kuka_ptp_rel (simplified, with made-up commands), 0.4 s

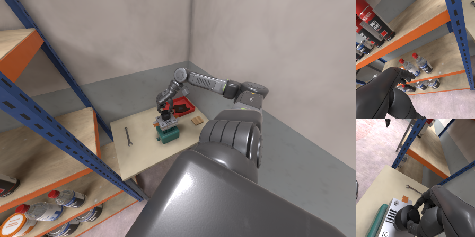R joints -26 75 26 102 104 -66 -49, 353 -447 244, 0 0 -100, 66 75 0, 15, tips 16 26 123, 15 70 125, 7 44 73, -10 41 65, -22 39 59. L joints -11 6 -3 136 5 -87 3, 329 198 143, 0 0 -100, -100 8 0, 96, tips 15 12 123, 21 -106 124, 4 -106 125, -13 -107 122, -28 -104 102. Torso joints 386. Base. Head -58 47. Camera 31 -70 717, 36 -57 -74, -85 -53 0

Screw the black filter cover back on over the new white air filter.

R: PTP_REL {A1 -1.66, A2 -1.58, A3 2.58, A4 1.95, A5 -3.37, A6 0.55, A7 5.24}
R: GRIP(0.0)
R: SET_thumb({thumb_x 0.0, thumb_y -3.8, thumb_z 1.7})
R: SET_index({index_x -0.4, index_y 4.2, index_z 1.9})
R: SET_middle({middle_x 0.1, middle_y 0.0, middle_z -2.5})
R: SET_ring({ring_x 0.0, ring_y 0.0, ring_z -2.4})
R: SET_little({little_x 1.3, little_y 1.2, little_z -2.8})
L: PTP_REL {A1 -0.01, A2 0.02, A3 0.04, A4 -0.01, A5 0.05, A6 0.02, A7 -0.01}
